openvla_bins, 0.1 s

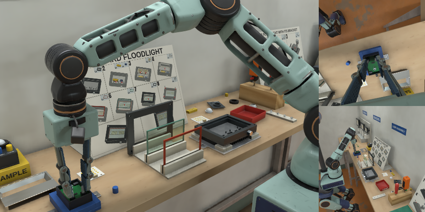R -186 176 704, -3 92 40, -78 22 -58, 30. Base. Camera 483, 0 -94 -35

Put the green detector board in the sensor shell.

128 128 128 128 128 128 84 128 128 128
